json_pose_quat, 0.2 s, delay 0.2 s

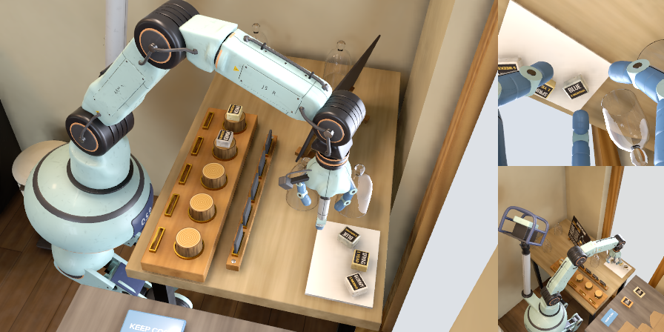R 508 -132 137, -2 1 -100, -4 100 1, 58, tips 0 -37 146, 32 18 146, -32 18 146. Base. Camera 524 -864 1013, -16 67 -72, 97 23 0
{"arm": {"position": [0.508, -0.132, 0.137], "rotation": [0.008, 0.022, -1.000, -0.004], "gripper": 0.058, "thumb": [0.000, -0.037, 0.146], "index": [0.032, 0.018, 0.146], "middle": [-0.032, 0.018, 0.146]}, "base": [0.000, 0.000, 0.000]}

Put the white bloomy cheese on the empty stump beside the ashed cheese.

{"arm": {"position": [0.579, -0.187, 0.121], "rotation": [0.003, 0.025, -1.000, -0.001], "middle": [-0.033, 0.019, 0.146]}}
